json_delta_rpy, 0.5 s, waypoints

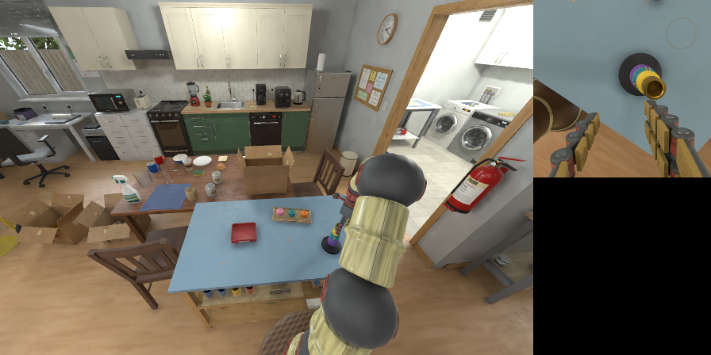R 323 -478 250, 0 1 -100, 19 -98 -1, 56. Base. Camera 49 140 1000, 67 -42 -61, -53 -85 0

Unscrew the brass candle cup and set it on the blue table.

{"arm": {"position": {"x": 38.9, "y": -41.0, "z": -4.1}, "rotation": {"roll": -0.2, "pitch": 0.3, "yaw": -49.6}}}
